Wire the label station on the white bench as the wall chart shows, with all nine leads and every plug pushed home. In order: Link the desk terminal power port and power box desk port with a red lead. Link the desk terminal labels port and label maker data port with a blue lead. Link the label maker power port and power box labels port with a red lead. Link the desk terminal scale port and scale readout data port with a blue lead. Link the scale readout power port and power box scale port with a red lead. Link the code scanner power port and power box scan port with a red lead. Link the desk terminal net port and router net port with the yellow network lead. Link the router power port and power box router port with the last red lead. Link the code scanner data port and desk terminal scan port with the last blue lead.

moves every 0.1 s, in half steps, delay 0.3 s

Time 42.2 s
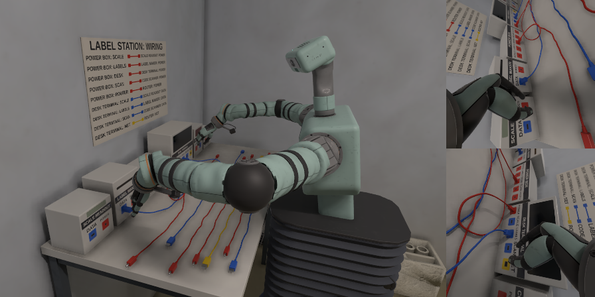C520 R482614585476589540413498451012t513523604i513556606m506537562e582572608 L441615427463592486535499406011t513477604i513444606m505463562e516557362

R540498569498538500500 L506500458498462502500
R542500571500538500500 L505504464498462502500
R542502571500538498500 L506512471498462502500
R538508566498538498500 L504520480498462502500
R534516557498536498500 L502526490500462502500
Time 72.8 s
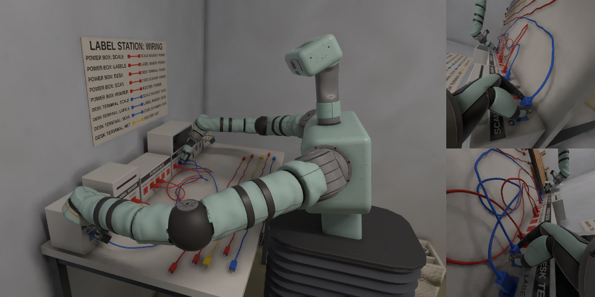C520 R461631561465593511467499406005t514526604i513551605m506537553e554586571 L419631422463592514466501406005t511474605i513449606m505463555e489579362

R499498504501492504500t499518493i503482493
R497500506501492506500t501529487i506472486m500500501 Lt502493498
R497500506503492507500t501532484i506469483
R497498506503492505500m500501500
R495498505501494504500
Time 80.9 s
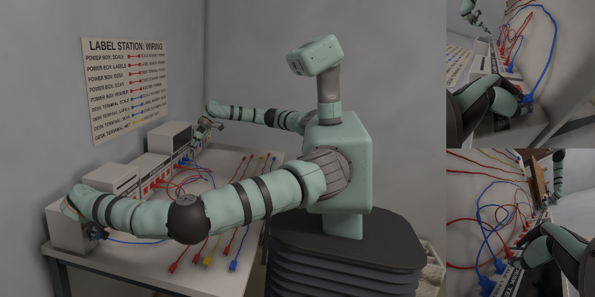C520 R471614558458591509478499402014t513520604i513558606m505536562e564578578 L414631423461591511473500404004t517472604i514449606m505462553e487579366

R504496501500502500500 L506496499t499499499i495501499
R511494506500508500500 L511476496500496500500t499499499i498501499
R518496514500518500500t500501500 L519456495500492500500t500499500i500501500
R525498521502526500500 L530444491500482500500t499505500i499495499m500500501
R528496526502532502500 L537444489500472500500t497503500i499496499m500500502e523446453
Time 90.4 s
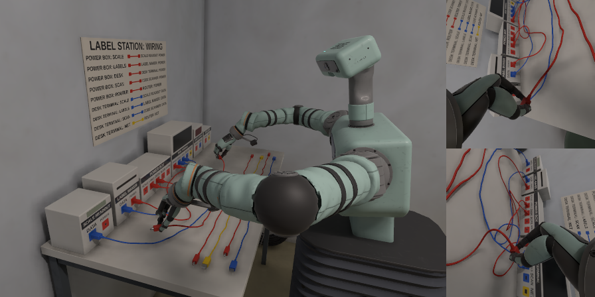C520 R500615538477590537416501445003t513528605i513549606m505537556e589575577 L462616415460590484538500407002t513471604i513450605m506463555e525553341

R457500413500468502500t501507498 L487502514500530500500m500499499
R458502411500470500500t501508497i502491497m500500499 L488502512500530502500
R456502410500470500500t501509497i502490496m500500498 L488502512502532502500
R455502412500470502500t501510497i502489496 L488504512500532500500
R455502412498470502500t501511497m500500498 L487504514500530500500
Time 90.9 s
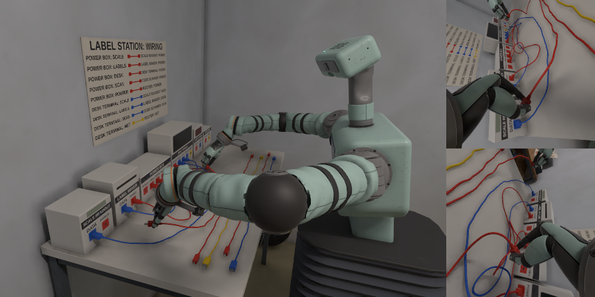C520 R487616513467590528436501424003t513528604i513549606m505537555e571581566 L457616419457590496510500400002t513471604i513450605m506462553e521555343

R457504415498470502500 L489502514500530500500
R459502417500470502500 L490502512502530502500
R461502424500474502500 L492502513502526502500
R472500442498480502500 L494500509500518500500
R482498464498486502500 L497498506500512500500
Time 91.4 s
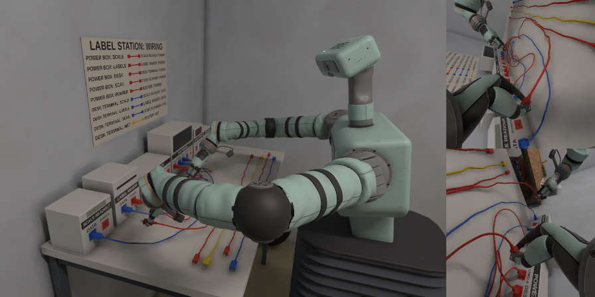C520 R475618491461590519458500409003t513528604i514549606m505537553e557584553 L454618422458590507483500401002t513471604i513450605m506462553e518561347

R493498484 Lt500494499i501506498
Lt500497500i501504499m500501501
R504496501t501509497i501491497
Rt501506498i500494498 Lt500496499m500501502
Rt501505499i500495499m500500501
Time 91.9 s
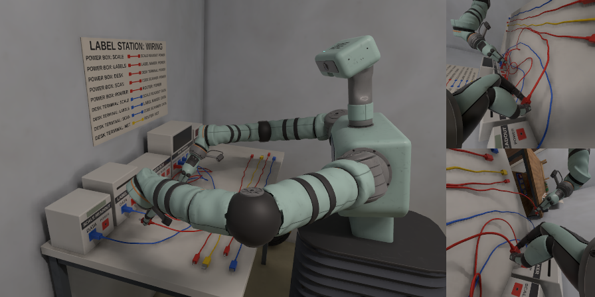C520 R469619479459590512470500404003t513528604i514549606m505537553e549584541 L452619424459590514471501404003t513471604i513450605m506462553e515565350

Rm500500502
hold
R503496505m500500502 L504496503
hold
hold
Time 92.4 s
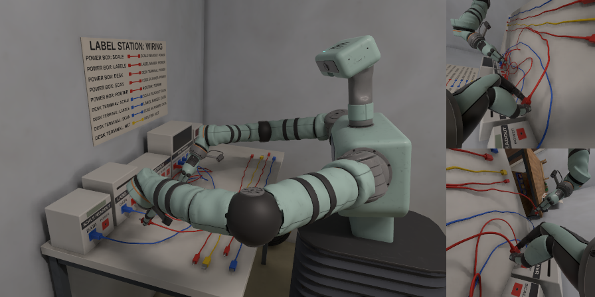C520 R469619479458590512470499405003t513528604i513549606m505537554e549584541 L452619424459590513471501404003t513472605i514450605m506463555e515565350

hold
hold
B508500500
B522499499
L495500503498500500500 B534498498
R491506506500500498500 B540498498
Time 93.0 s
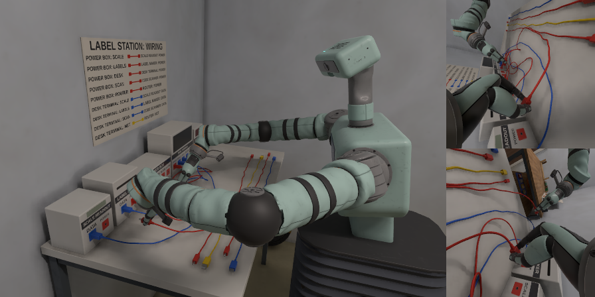C520 R468618479458590513470499405003t513528605i513549606m505537556e548584542 L452618424458590514471501404003t513472605i514450605m506463555e514565350

B540498498
B533499499
B520499500
hold
hold
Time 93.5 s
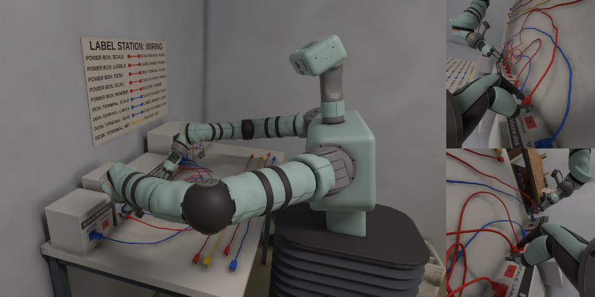C520 R448620488459590513470500405003t513528605i513549606m505537556e530584549 L431620433459590513470500405003t513472604i514450605m506463555e495565358

hold
hold
hold
hold
hold
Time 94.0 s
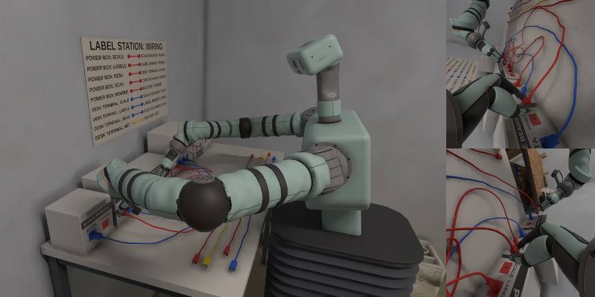C520 R449618487458590513470500405003t513528605i513549606m505537556e528584549 L432618432458590513470500405003t513472604i514450605m506463555e494565358

hold
hold
hold
R500500502 L500500502
R497514504498498498500 L495514503499500496500
